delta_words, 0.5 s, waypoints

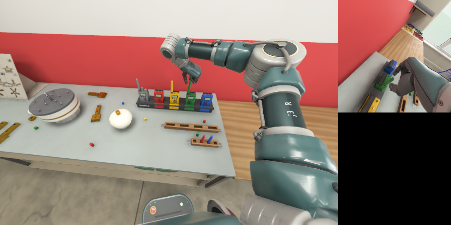R 115 365 522, 1 99 16, 100 0 -3, 14, tips 12 27 124, 15 67 125, 7 45 66, -10 40 59, -22 39 54. Base. Head -9 50. Camera 1379, 0 77 64, 100 0 0

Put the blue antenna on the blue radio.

R right 11 up 27 near 32 tipnear 1 ccw 36 tipright 1 open 1t503499501i500501500m500499508r500500504l500500504 B500500500
